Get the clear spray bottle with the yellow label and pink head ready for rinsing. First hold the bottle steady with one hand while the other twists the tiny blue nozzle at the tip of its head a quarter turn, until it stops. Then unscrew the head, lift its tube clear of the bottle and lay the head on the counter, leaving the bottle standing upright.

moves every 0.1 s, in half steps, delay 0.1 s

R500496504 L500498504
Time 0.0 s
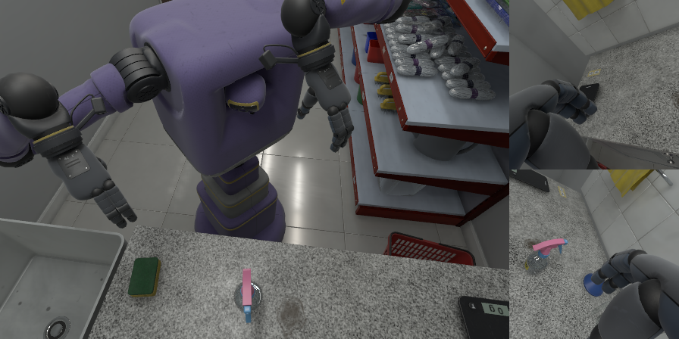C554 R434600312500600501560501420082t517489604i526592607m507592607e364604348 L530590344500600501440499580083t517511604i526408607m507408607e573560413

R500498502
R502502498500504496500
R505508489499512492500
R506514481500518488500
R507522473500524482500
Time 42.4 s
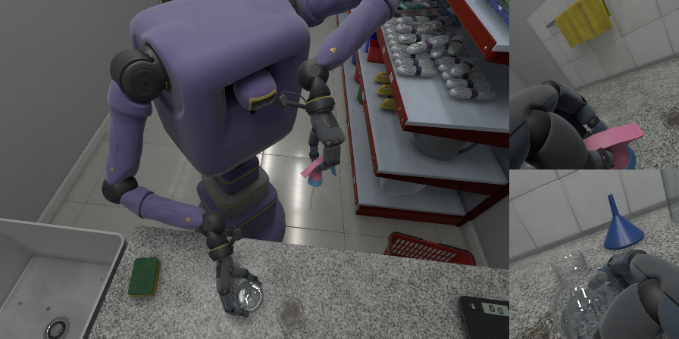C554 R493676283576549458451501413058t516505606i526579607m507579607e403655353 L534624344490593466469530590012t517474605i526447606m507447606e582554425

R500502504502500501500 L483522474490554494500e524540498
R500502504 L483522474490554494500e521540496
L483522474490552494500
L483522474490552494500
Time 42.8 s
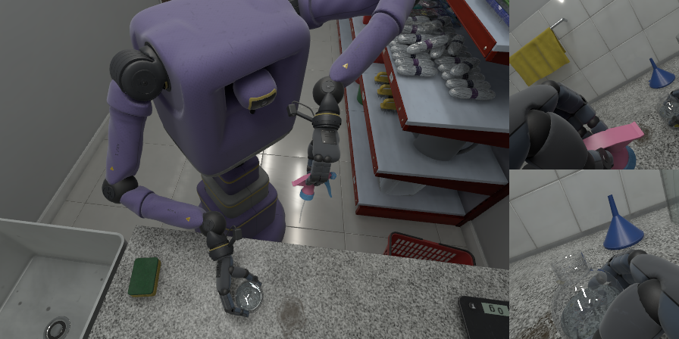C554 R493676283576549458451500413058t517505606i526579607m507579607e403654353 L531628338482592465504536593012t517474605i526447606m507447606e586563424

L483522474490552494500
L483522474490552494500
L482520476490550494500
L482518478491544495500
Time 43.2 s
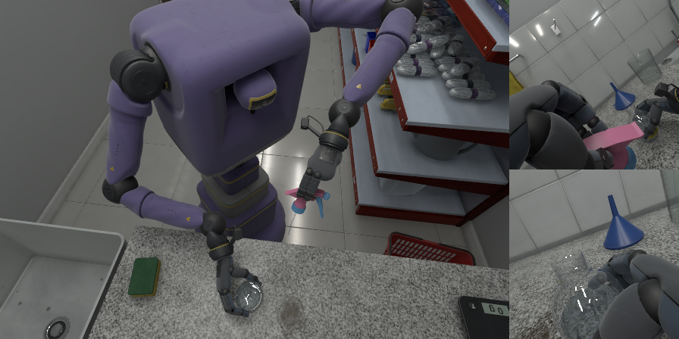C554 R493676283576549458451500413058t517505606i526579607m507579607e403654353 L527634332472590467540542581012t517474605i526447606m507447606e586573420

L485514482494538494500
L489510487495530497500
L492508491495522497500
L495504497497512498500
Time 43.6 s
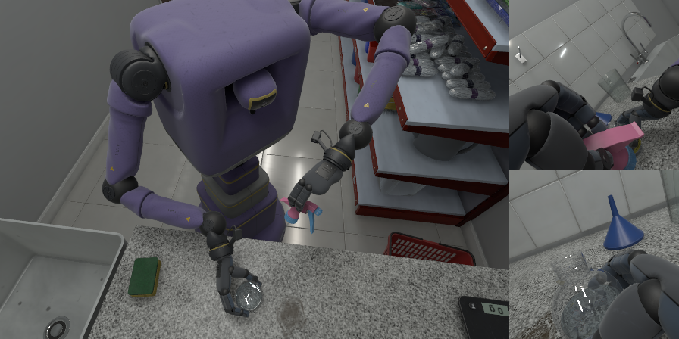C554 R493676283576549458451500413058t517505606i526579607m507579607e403654353 L524637328467590471561544566012t517474605i526447606m507447606e583578415

hold
hold
hold
Rt501521498i500484498m500491499
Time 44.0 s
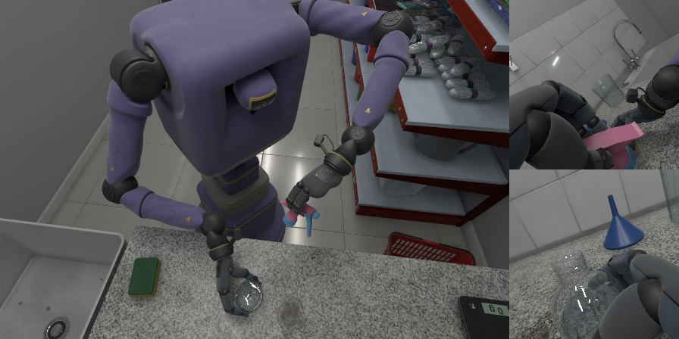C554 R493676283576549458451500413058t517505606i526579607m507579607e403654353 L523638328467590471564544563012t517474605i526447606m507447606e583579414

Rt499500500i500501500m500501500
Rt500498500i500502500m500502500
Rt500496500i500504500m500504500
Rt500489499i500510500m500510500
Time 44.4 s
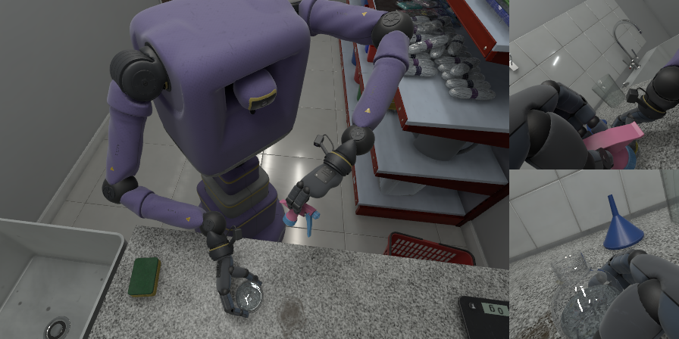C554 R493677283576550458451501413063t517502605i526581606m507581606e403654353 L523638328467590471564544563012t517474605i526447606m507447606e583579414

R501498503t500484497i500512500m500513500
Rt500489498i500509500m500509500
Rt500495499
hold
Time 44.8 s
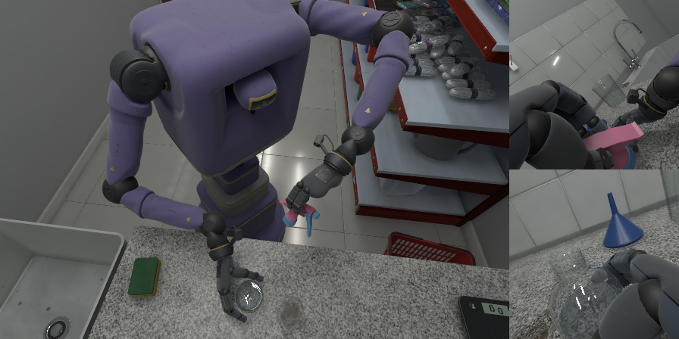C554 R493677283576550458451501413082t516488603i526592607m507592607e403654353 L523638328467590471564544563012t517474605i526447606m507447606e583579414

hold
hold
hold
hold
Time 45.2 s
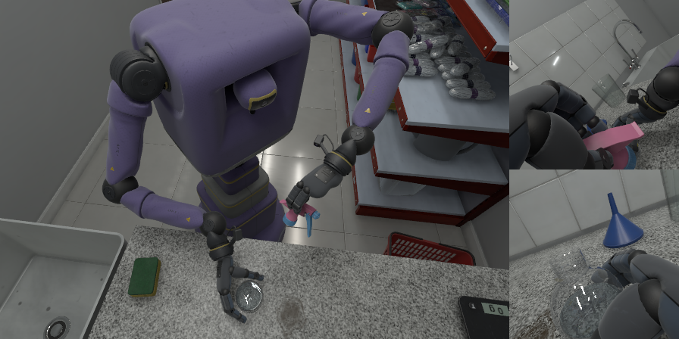C554 R494677283576550458451501413082t516488604i526592607m507592607e403654353 L523638328467590471564544563012t517474605i526447606m507447606e583579414

hold
hold
hold
hold
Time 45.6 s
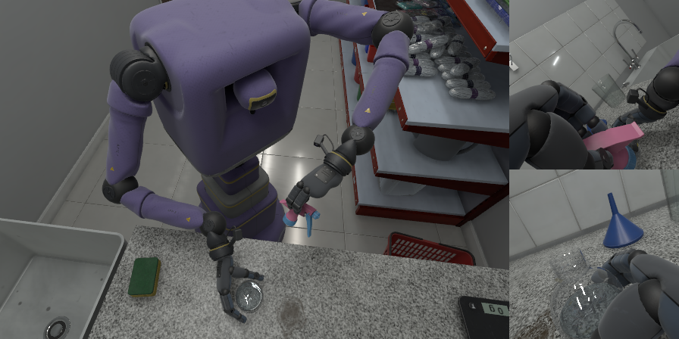C554 R494677283576550458451501413082t516488604i526592607m507592607e403654353 L523638328467590471564544563012t517474605i526447606m507447606e583579414

hold
hold
hold
R492492507
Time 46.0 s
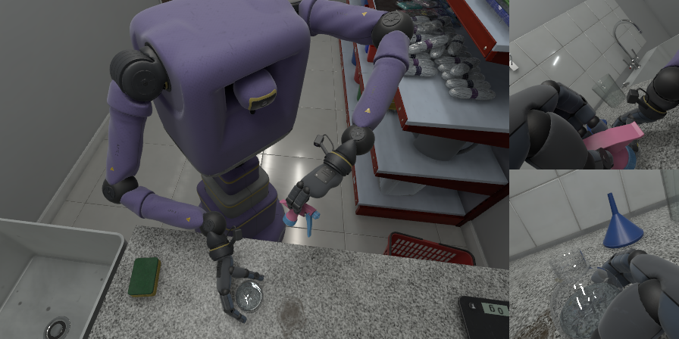C554 R493677283576550458451501413082t516488604i526592607m507592607e403654353 L523638328467590471564544563012t517474605i526447606m507447606e583579414

R476484514
R456472525
R436460535e429466503
R442440538500488504500
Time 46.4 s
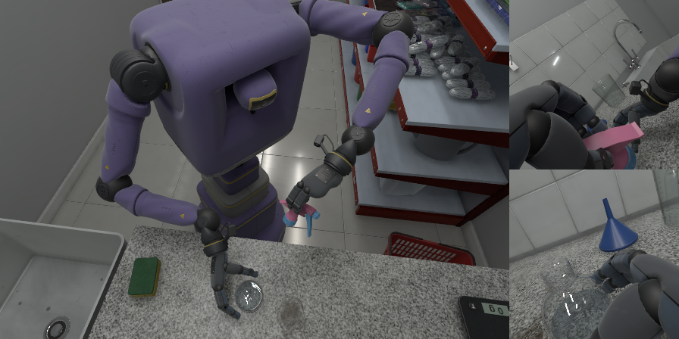C554 R487673287576550458451501413082t516488604i526592607m507592607e393650354 L523638328467590471564544563012t517474605i526447606m507447606e583579414

R468418532500470509500
R501410531499456513500
R526416531500448516500
R543430534499444518500 L501498503
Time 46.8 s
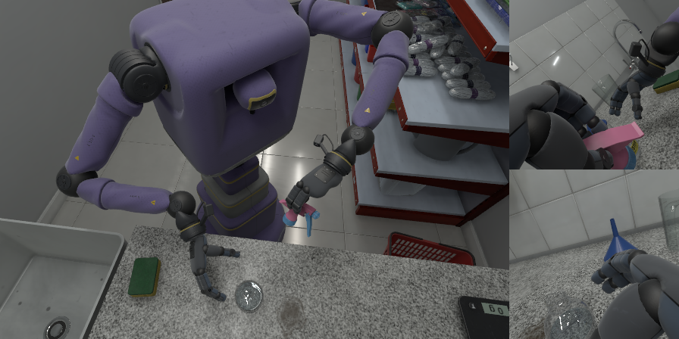C554 R483655295580557482479498402082t516488604i526592607m507592607e380631345 L523638328467590471564544563012t517474605i526447606m507447606e583579414

R553444537499444518500 L501498503
R559452543499446518500
R560458544499446518500
R563462543500446516500
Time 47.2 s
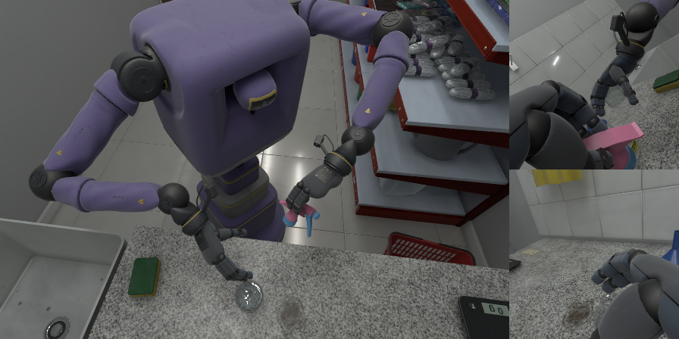C554 R494646303574567510515498401082t516488604i526592607m507592607e385621335 L523638328467590471564544563012t517474605i526447606m507447606e583579414

R563462543498446515500
R560466541498450515500
R551470536499458513500
R542474531500464512500
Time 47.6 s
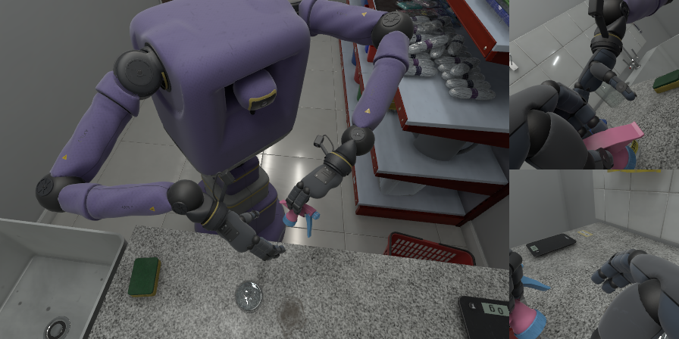C554 R506639312556575535551502414082t516488604i526592607m507592607e397620326 L523638328467590471564544563012t517474605i526447606m507447606e583579414

R532480525500472509500
R521486519499482506500
hold
R502496505500498500500
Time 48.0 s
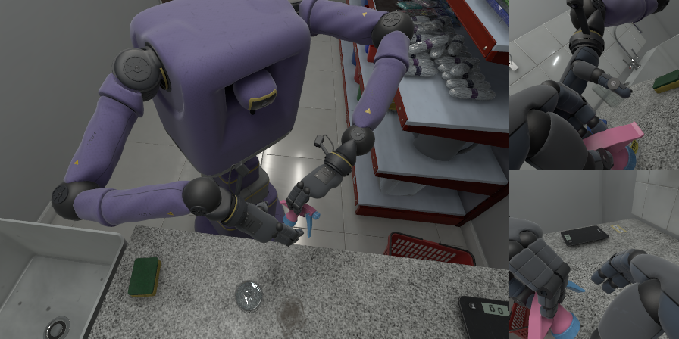C554 R512635317544578545566505425082t516488604i526592607m507592607e404619323 L523638328467590471564544563012t517474605i526447606m507447606e583579414

hold
hold
R509510505497498501500t500511502i500494500m500494500
R517522510495496502500
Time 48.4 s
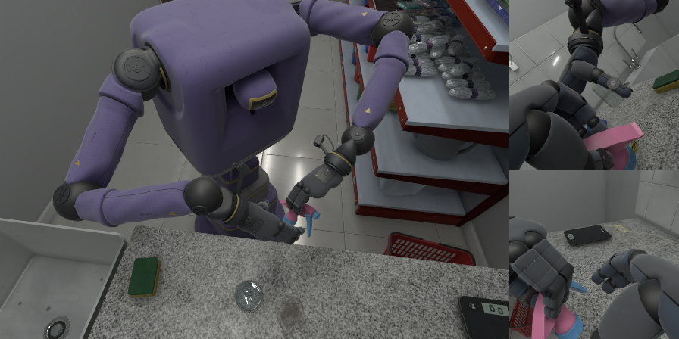C554 R513636317544578545566505425082t516490604i526592607m507592607e405620323 L523638328467590471564544563012t517474605i526447606m507447606e583579414

R522528515496496502500
R521530519496498502500t500506500i500495500m500495500
R517528519497498501500t500505500i500495500m500495500
R514524520t500505500i500495500m500495500
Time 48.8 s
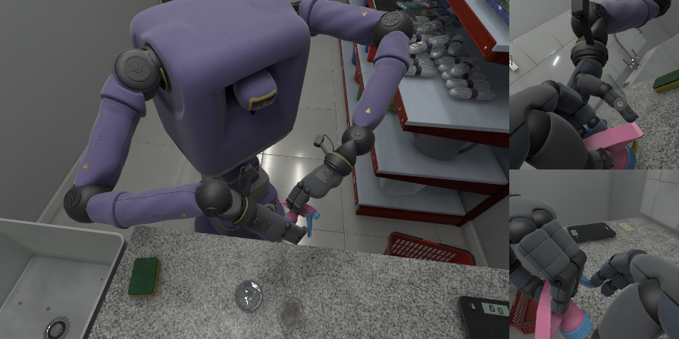C554 R517643319542580543568504427068t517501606i526585607m507585607e409624324 L524638328467590471564544563012t518474605i526447606m507447606e583579414

R511520518t500506500i500495500m500495500 Lt502467484
R509516517t500506500i500495500m500495500
R506510513t500506500i500495500m500495500
Rt500505500i500494500m500494500
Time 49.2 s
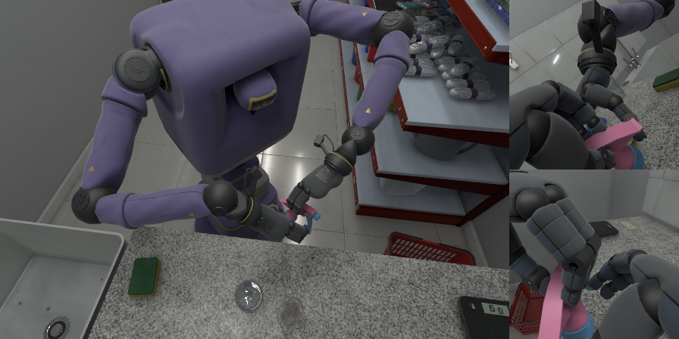C554 R519646321542580543568504426058t517506606i526581606m507581606e410626325 L524638328467590472563543564012t520475605i526447606m507447606e583578414

Rt500504500i500494500m500494500
Rt500504500i500494500m500494500 Lt498467484
Rt500499500
Ri500495500m500495500
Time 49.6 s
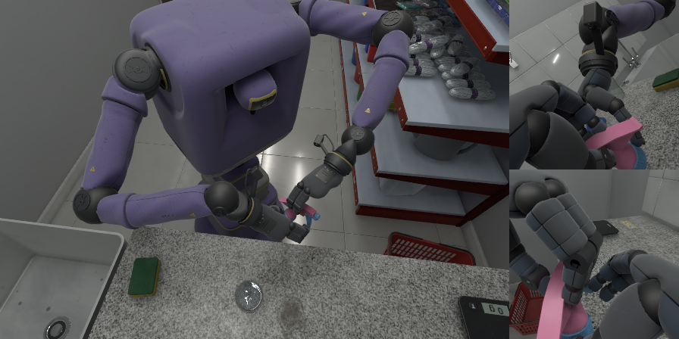C554 R519647321542580543567504426053t517509606i526577606m507577606e410626325 L524638328467590472563543564012t520475605i526447606m507447606e583578414

Ri500494500m500494500
hold
Rt500502500i500498500m500499500
Rt500507500i500496500m500498500
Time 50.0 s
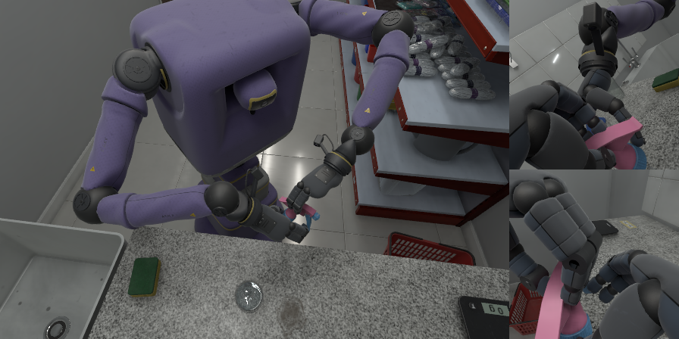C554 R519647321542580543567504426052t517507606i526575606m507575606e410626325 L524638328467590472563543564012t520475605i526447606m507447606e583578414

hold
Ri500495500
Rt500506499i500495500m500497500
Rt500506499i500494500m500497500
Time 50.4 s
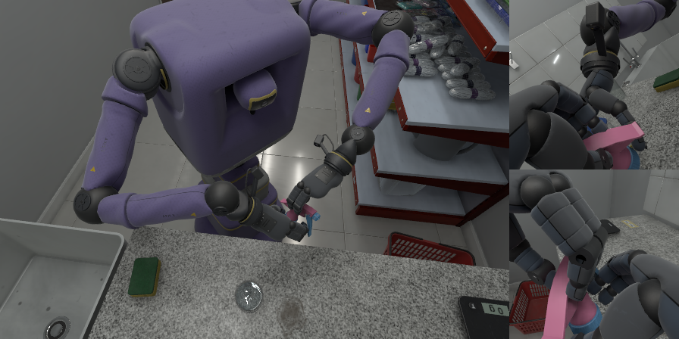C554 R519647322542580543568504427043t517513606i526572606m507572606e410626325 L524638328467590471564544564012t516474605i526447606m507447606e583578414

Rt500507499i500493500m500496500
R501496503t501507499i500493499m500496500
Rt501508499i500493499m500496500
Rt501509499i500493499m500496500
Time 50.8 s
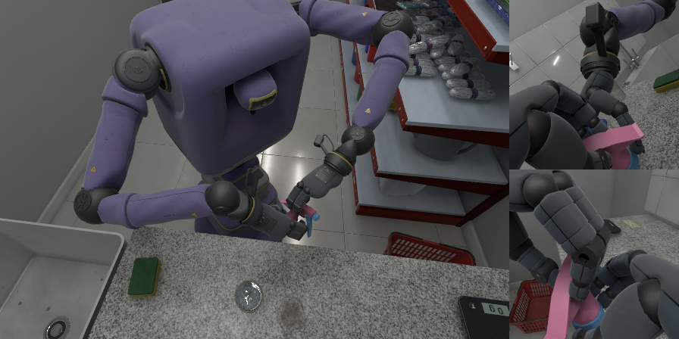C554 R519647322542580544568504427032t517518605i526566606m507566606e410626325 L524638328467590471564544563012t516474605i526447606m507447606e583579414

Rt501510499i500493499m500497500
Rt501512498i500492499m500497500
R501498503t501513497i500491498m500496499
R502498505t502515497i500490498m500495500
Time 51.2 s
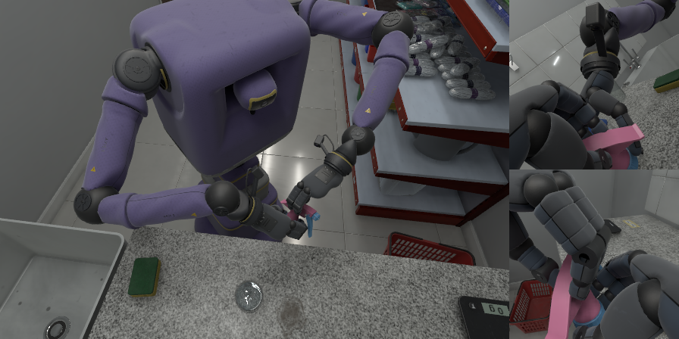C554 R519647322542580544568504427028t516520605i526563606m507563606e410626325 L524638328467590471564544563012t516474605i526447606m507447606e583579414

R503498506t502516496i500490497m500495499
Rt502517496i500489497
L499496502
hold
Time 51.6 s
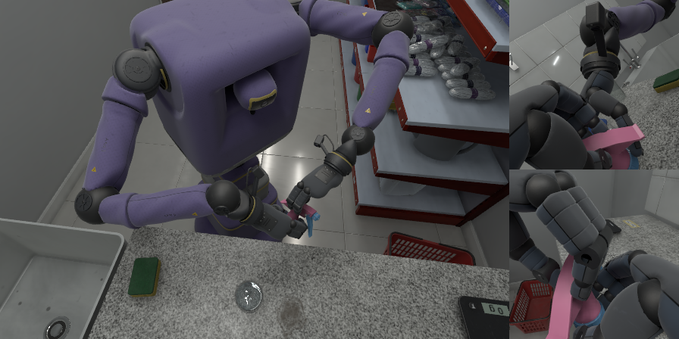C554 R519647322542580544568504427027t516520605i526563606m507563606e411626325 L524638328467590471564544563012t516474605i526447606m507447606e583578414

hold
hold
Lt501483494i500513494m500507497
Lt500501500i500501500m500501500
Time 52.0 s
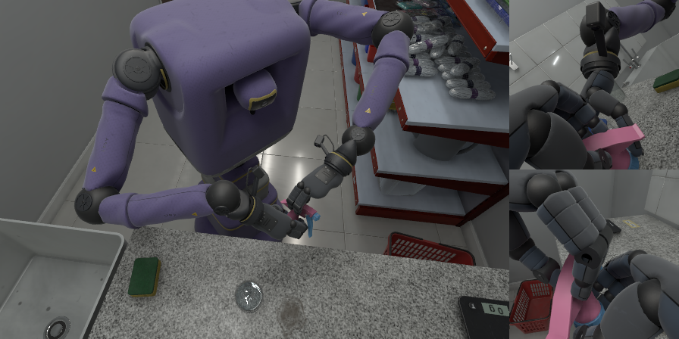C554 R519647322542580543568504427027t516520605i526563606m507563606e411626325 L524638328467590471564544563012t516474605i526447606m507447606e583578414

Lt500502500i500498500m500498500
Rt502515496i500491498m500496499 Lt500503500i500495500m500495500
Rt502512497i500493498m500497499 Lt500508500i500489500m500489500
Lt501517500i500483500m500483500
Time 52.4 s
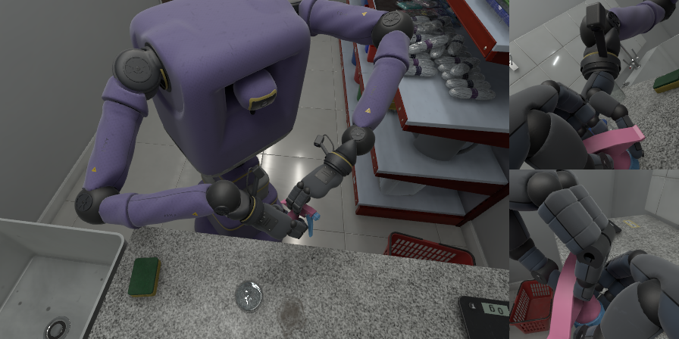C554 R520647322542580544568504427027t516520605i526563606m507563606e411626325 L523638328467590471564544563019t516478605i526444607m507444607e583578414

Lt501514500i500487500m500487500
Lt501508501
hold
Lt500499500
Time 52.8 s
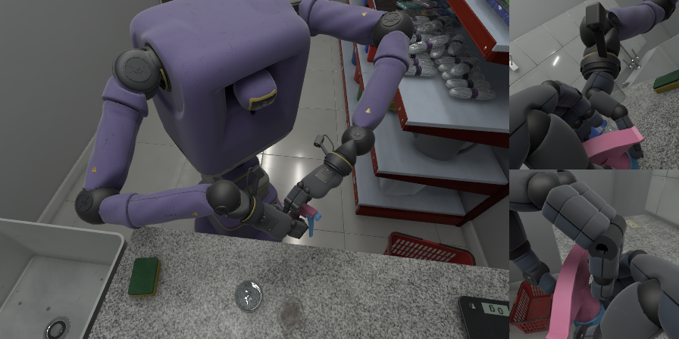C554 R520647322542580544568504427027t516521605i526564606m507564606e411626325 L523638328467590471564544563047t517492605i526429607m507429607e583579414

Lt500499500
hold
hold
hold
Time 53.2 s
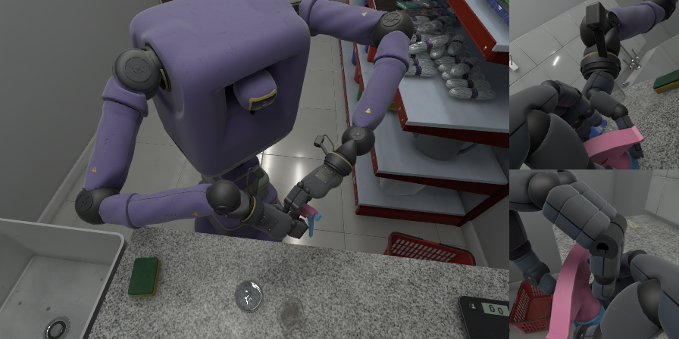C554 R520647322542580544568504427027t516521605i526564606m507564606e411626325 L523638327467590471564544563046t517491606i526429607m507429607e583579414

L505486507
L512464516
L522442526501500498500
L534428538502500497500
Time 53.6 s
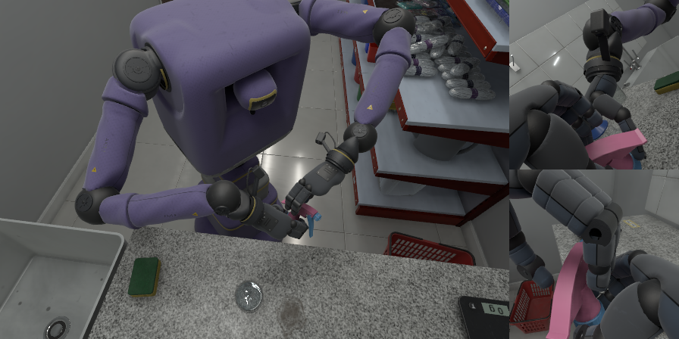C554 R520647322542580544568504427027t516521605i526564606m507564606e411626325 L525633329467590471564544563046t517491606i526429607m507429607e584573418

L548432553506500494500
L562452570511500488500
L568468578513500485500
L571476582514500483500
